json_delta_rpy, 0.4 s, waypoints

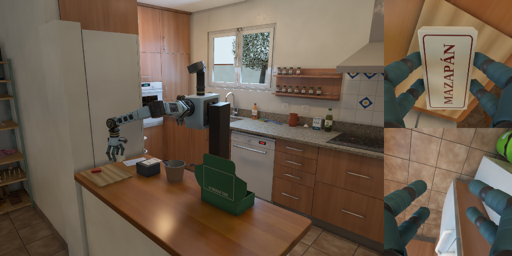R 368 -227 1136, 1 -2 -100, 0 100 -2, 46, tips 18 -31 131, 19 31 131, -19 31 131, -19 -31 131. L 339 590 1077, 1 1 -100, -18 98 1, 49, tips 19 32 131, 19 -33 131, -19 -34 131, -19 32 131. Base. Camera -857 1674 1627, 49 -84 -23, -86 -51 -1

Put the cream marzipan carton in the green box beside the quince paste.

{"right": {"position": {"x": -0.3, "y": -1.3, "z": 0.0}, "rotation": {"roll": 0.1, "pitch": -0.1, "yaw": 0.0}, "thumb": {"thumb_x": 0.0, "thumb_y": -0.2, "thumb_z": 0.0}, "index": {"index_x": 0.0, "index_y": -0.5, "index_z": 0.3}, "middle": {"middle_x": 0.0, "middle_y": -0.4, "middle_z": 0.0}, "ring": {"ring_x": 0.0, "ring_y": 0.1, "ring_z": 0.1}}, "left": {"position": {"x": -91.6, "y": -106.9, "z": 66.1}, "rotation": {"roll": -0.6, "pitch": 0.4, "yaw": 20.3}, "grip": 0.31, "thumb": {"thumb_x": 0.0, "thumb_y": -9.0, "thumb_z": -1.6}, "index": {"index_x": 0.0, "index_y": 15.4, "index_z": -2.7}, "middle": {"middle_x": 0.0, "middle_y": 15.3, "middle_z": -2.8}, "ring": {"ring_x": 0.0, "ring_y": -14.8, "ring_z": -2.8}}, "base": {"forward": -0.1, "left": -0.1, "turn_left": 0.0}}
